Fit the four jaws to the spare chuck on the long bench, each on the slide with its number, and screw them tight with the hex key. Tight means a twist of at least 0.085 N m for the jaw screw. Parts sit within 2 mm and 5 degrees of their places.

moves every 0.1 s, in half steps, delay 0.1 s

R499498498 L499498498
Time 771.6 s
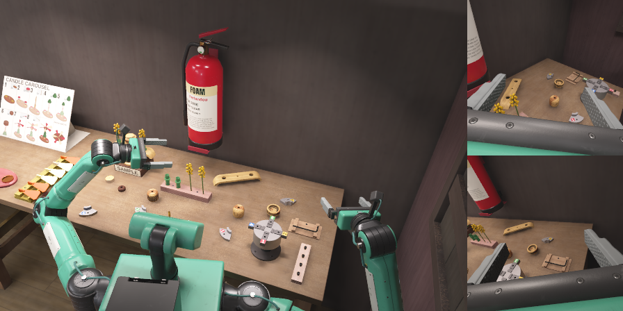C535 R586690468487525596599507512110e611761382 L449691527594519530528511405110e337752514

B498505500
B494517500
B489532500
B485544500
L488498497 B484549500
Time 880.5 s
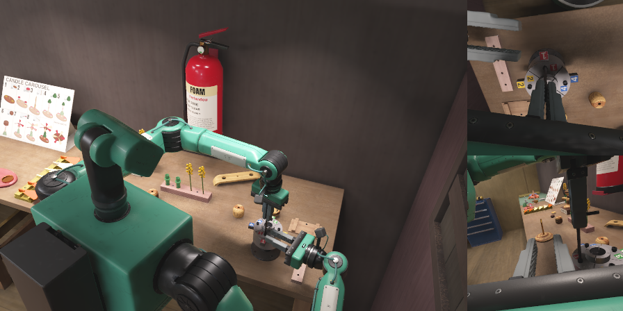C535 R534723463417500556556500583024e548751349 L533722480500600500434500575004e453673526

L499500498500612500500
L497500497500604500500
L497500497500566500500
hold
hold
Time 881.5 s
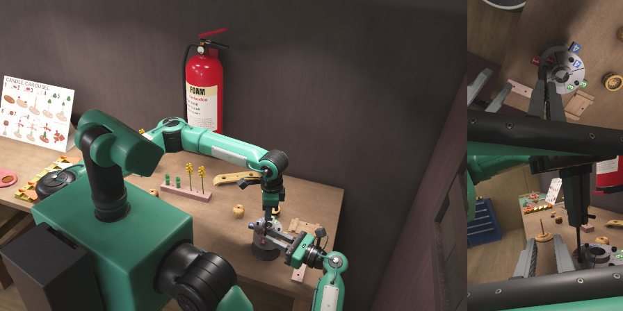C535 R534723463417499556556500583024e548751349 L534720480500600500498500600004e453672526

L498496501501394498500
L496498501498392499500
L496498501498392499500
L496498501501390498500
L496498501501390498500
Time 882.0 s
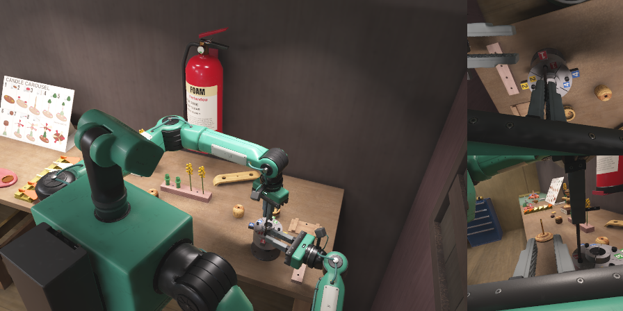C535 R534723463417500556556500583024e548750349 L533719480500600500417500555004e453670526

L494498498498390499500
L494498498498390499500
L496498499500390500500
L496498499501392498500
L496498499501392498500
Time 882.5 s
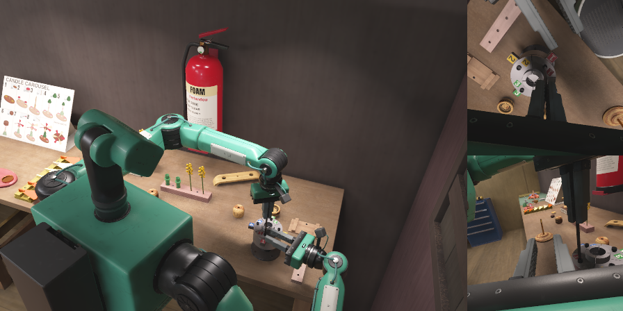C535 R534723463417500556556500583024e548750349 L533720480500600500409500459004e452669526

L496498499498390499500e500502500
L496498499498390499500
L496498499500390500500
L497496497500390500500
L497498497500390500500
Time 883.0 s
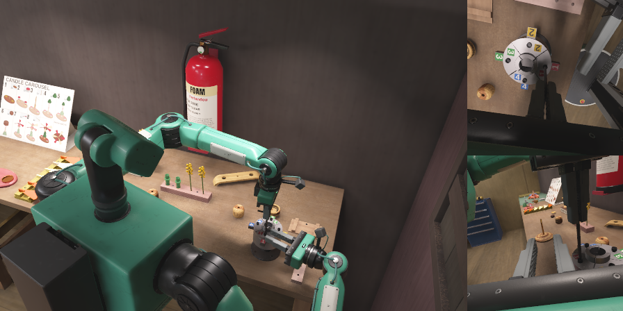C535 R534723463417500556556500583024e548751349 L533719480500600500486500401004e452668526

L497498497500392500500
L497498497501392498500
L499498498501390498500
L498498499500390500500
L498498499498390499500
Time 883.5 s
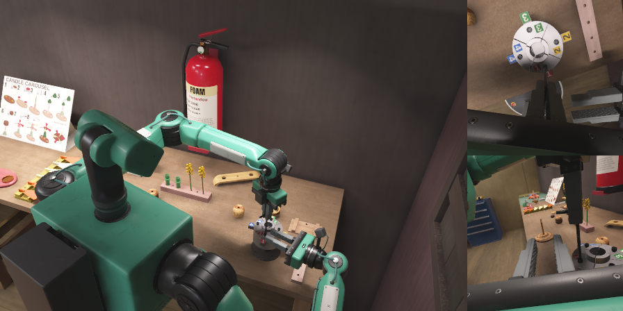C535 R534723463417500556556500583024e548751349 L533720479500600500576500435004e452665526

L498498499498390499500
L498498499500390500500
L498498499500390500500e505498495
L498498499500398500500
L498498499500436500500
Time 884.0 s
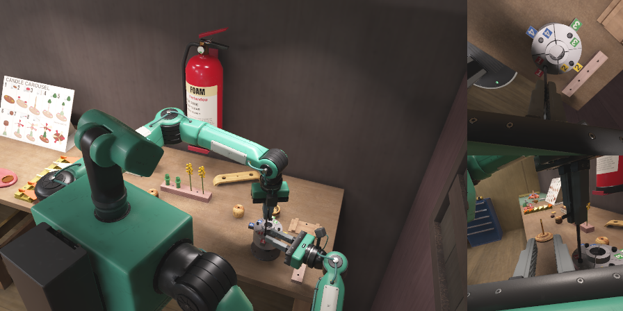C535 R534723463417499556556500583024e548750349 L533720479500600500596500530004e452664525

L498498499500476500500
hold
hold
L496506501
L496514501501508498500
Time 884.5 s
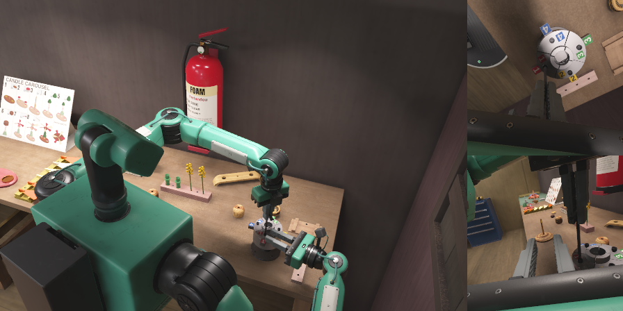C535 R534723463417500556556500583024e548750349 L533720479500600500588500547004e452664525

L496512499501544498500
L496504499500582500500
L496500499500600500500
L496500499502606501500
L496500499502606501500
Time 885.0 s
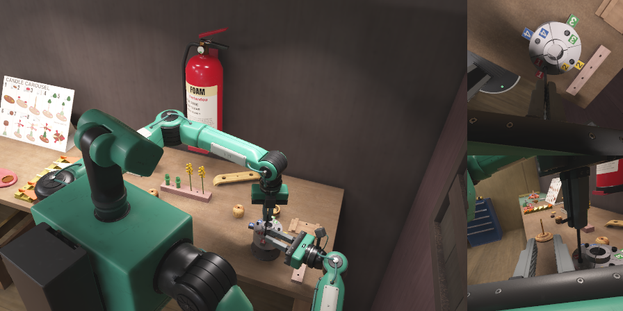C535 R534723463417500556556500583024e548750349 L533722479500600500598500481004e452666526

L496500501500606500500
L496500501500606500500
L496500501501606498500
L496500501501606498500
L496500501502606501500
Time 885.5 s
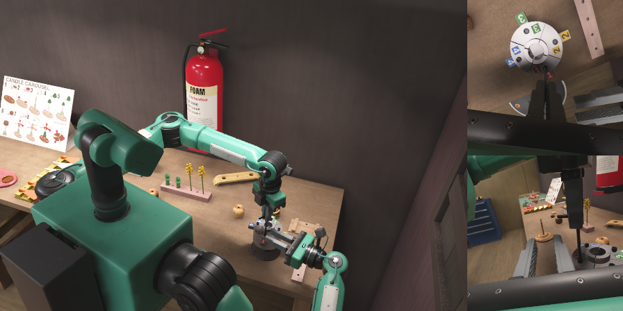C535 R534723463417500556556500583024e548750349 L533722480501600500539500408004e452668526

L498500499502606501500
L498500501500604500500
L498500501500604500500
L498500501501606498500
L498500499501606498500
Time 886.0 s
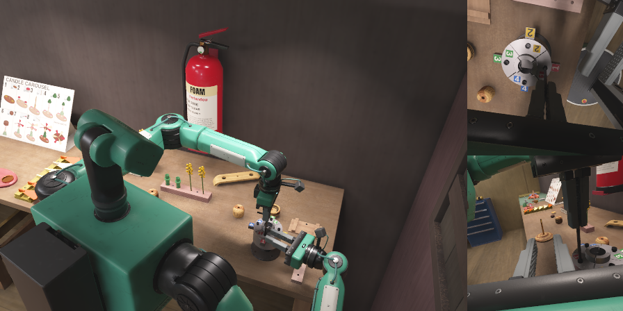C535 R534723463417500556556500583024e548750349 L533722480500600500446500416004e452670527

L498500499500606500500
L498500499502606501500
L498500499502604501500
L498500499500604500500
L498500499500598500500
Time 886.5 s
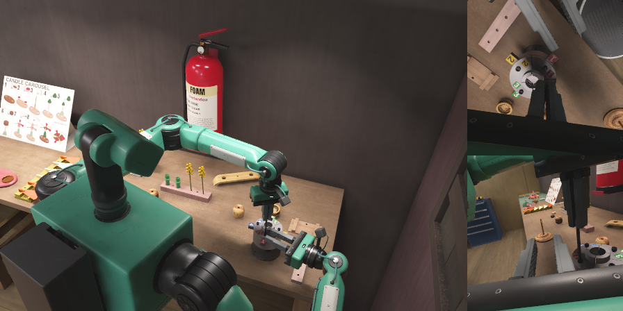C535 R534723463417499556556500583024e548750349 L533722480500600500400500496004e452671527

L498500499500564500500
hold
hold
hold
L496500499500488500500
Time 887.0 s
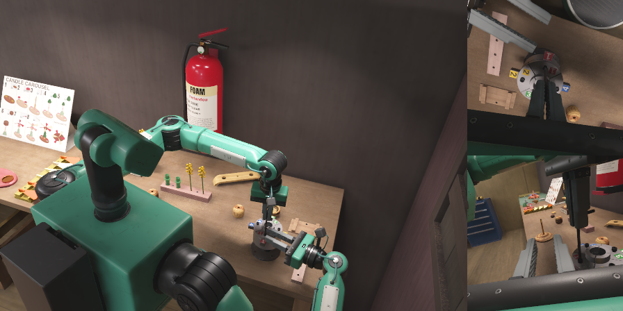C535 R534723463417500556556500583024e548750349 L533722480500600500403500523004e452671526

L496498499500476500500
L496488499500480500500
L496478499500486500500
L496476501500468500500
L496480501498438499500
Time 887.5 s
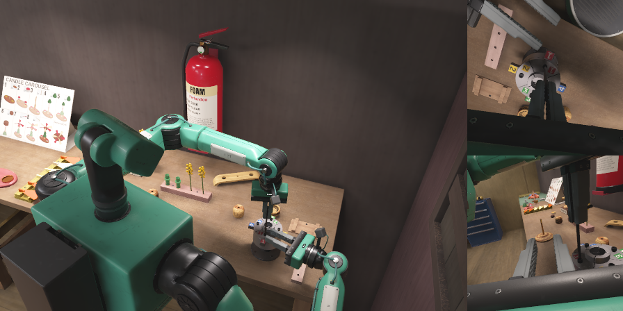C535 R534723463417499556556500583024e548750349 L533719480500600500400500503004e452669526

L496482505498412499500
L493484509501398498500
L491486510501392498500
L491488510498390499500
L490488512498388499500
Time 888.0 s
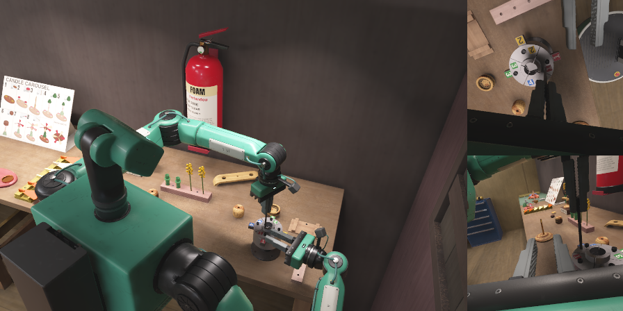C535 R534723463417500556556500583024e548750349 L532715482501600500436500423004e450666528

L490490514500388500500
L490492514500390500500
L490494512500390500500
L490496514500388500500
L490496514500388500500
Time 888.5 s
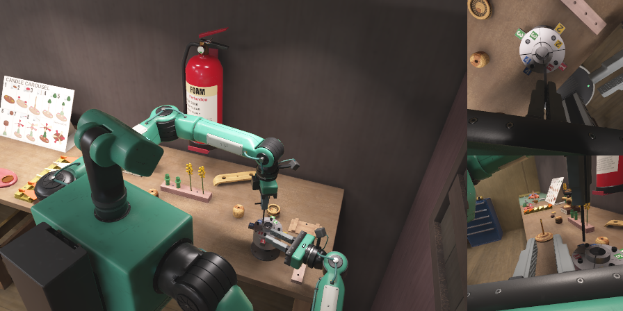C535 R534723463417499556556500583024e548750349 L530714486500600500533500406004e448663529

L490496514498390499500
L490496514498390499500
L489500516500390500500
L489502516500392500500
L490502514500404500500
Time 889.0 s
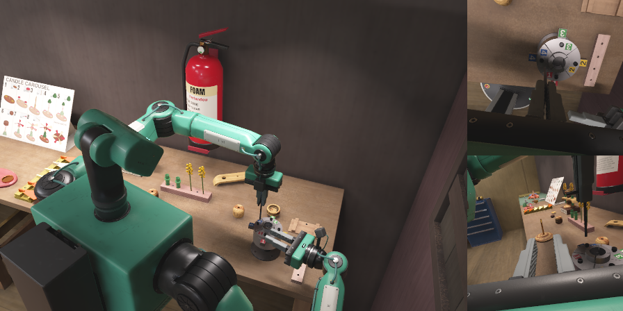C535 R534723463417500556556500583024e548750349 L528714490500600500597500478004e444660531

L491502510500420500500
L495502505500454500500
L496500501500484500500
hold
hold
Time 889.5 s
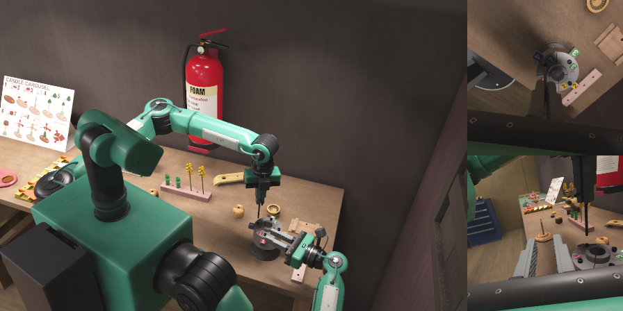C535 R534723463417499556556500583024e548750349 L528715492500600500599500515004e443658532

L496514499
L497528497
L499532498
L498524499501508498500
L496514499500544500500
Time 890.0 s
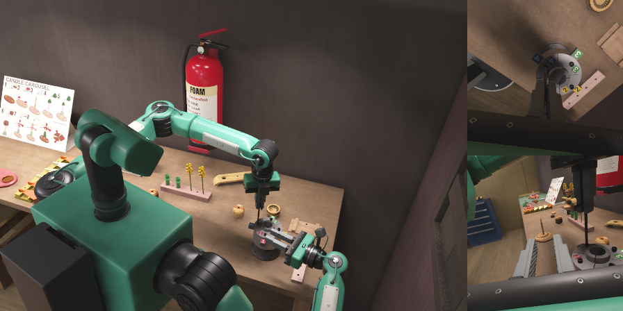C535 R534723463417500556556500583024e548750349 L528721491500600500599500513004e444662532

L494504498500584500500
L494502498500606500500
L494502498500612500500
L496502499500612500500
L496502499500612500500
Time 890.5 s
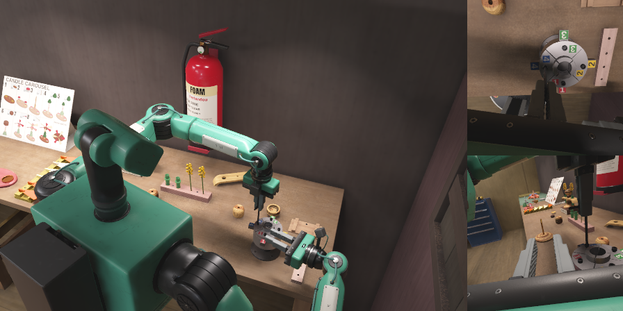C535 R534723463417500556556500583024e548750349 L527721491500600500572500430004e444665533

L496502501500612500500
L496502501500612500500
L496502501500610500500
L496502499500612500500
L498502499500612500500
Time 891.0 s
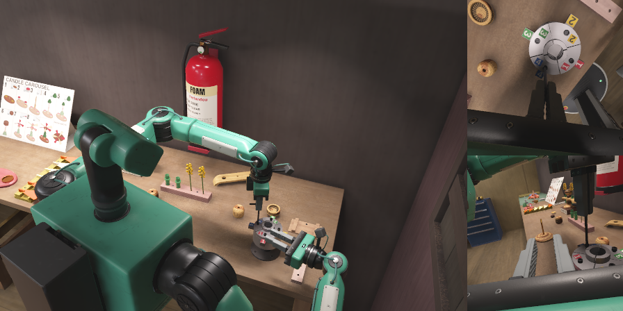C535 R534723463417500556556500583024e548750349 L527721492501600501479501402004e443667533

L498502499500612500500
L498502499500612500500
L498502499500612500500
L498502499499612502500
L498502499499610502500
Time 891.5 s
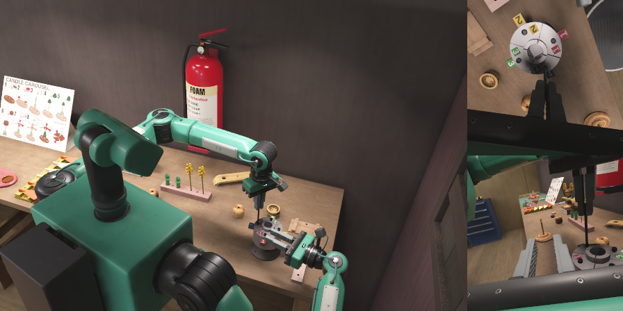C535 R534723463417500556556500583024e548750349 L527721492500600501406501467004e444669533

L499502498500610500500
L499502498498612499500
L499502498498612499500
L499502498499612502500
L499502496500612500500
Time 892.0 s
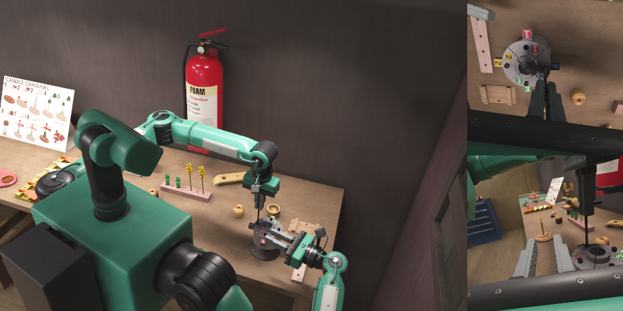C535 R534723463417500556556500583024e548750349 L528721492500600501422500562004e444671533

L499502496500612500500
L497502495500612500500
L497502497499604502500
L497502497498566501500
L497502497498526499500
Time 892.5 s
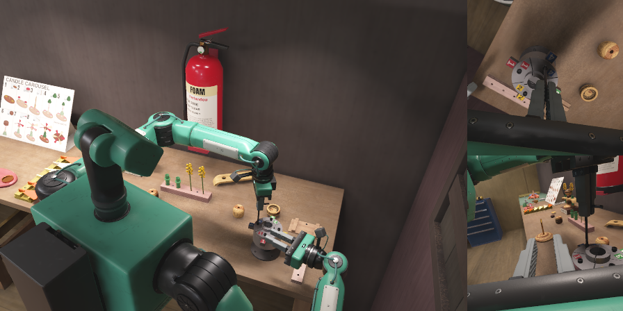C535 R534723463417500556556500583024e548750349 L528721492500600500499500600004e444672533

hold
hold
L497492497499494502500
L497484497499482502500
L496484499498446499500
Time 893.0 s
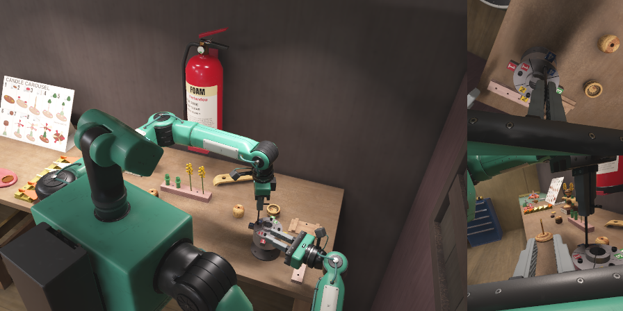C535 R534723463417499556556500583024e548750349 L528720492500600501495499600004e445671533

L496492501499412498500
L495498503498394499500
L496498501500390500500
L498498501500390500500
L496498499500392500500
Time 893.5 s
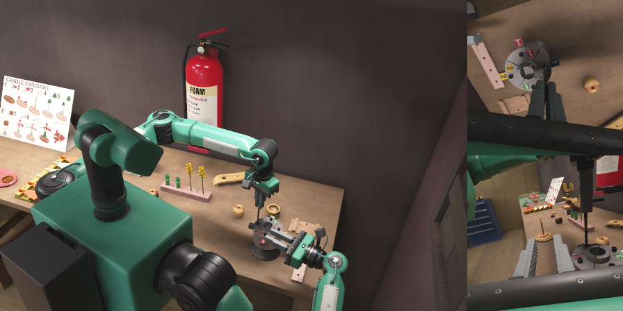C535 R534723463417500556556500583024e548750349 L528719492500600500418500557004e444670533

L494498498498392499500
L494498500499390498500
L496498501501390498500
L496498499500390500500
L497498497500390500500
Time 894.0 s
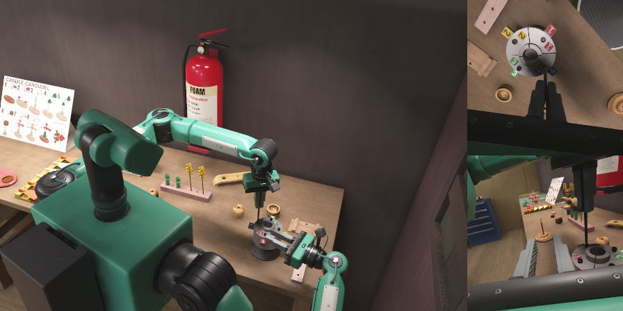C535 R534723463417500556556500583024e548750349 L527719492500600500408500461004e444668533

L496498499500390500500
L496498499500392500500
L496498499498392499500
L497498497499390498500
L497498497501390498500
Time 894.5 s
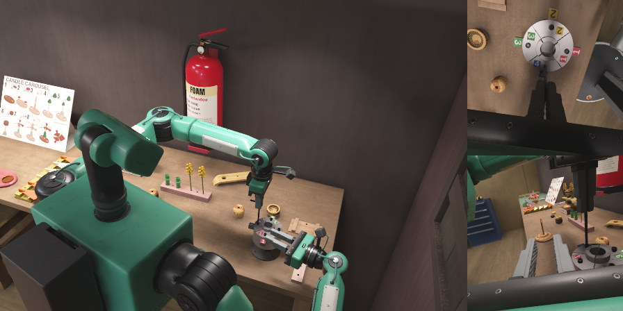C535 R534723463417500556556500583024e548750349 L527719492500600500483500401004e443667533

L496498499500390500500
L496498499500390500500e501482496
L498498499500390500500
L499496498498392499500
L499498498498390499500
